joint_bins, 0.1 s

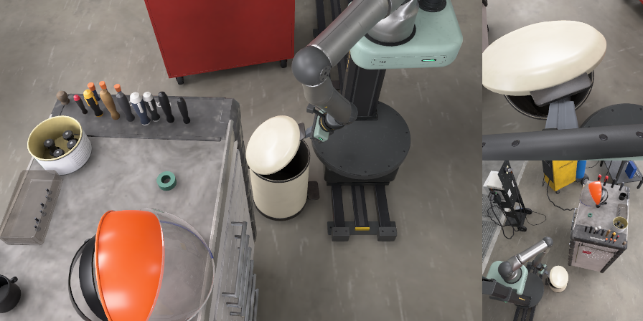R joints 43 89 5 124 -134 59 24, 172 -249 476, -22 -55 -81, -97 23 10, 0. Torso joints 458. Base. Camera 1163 -332 1823, -54 -9 -83, -4 100 -9

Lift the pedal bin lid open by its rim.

134 116 127 133 127 124 131 0 128 128 128 128
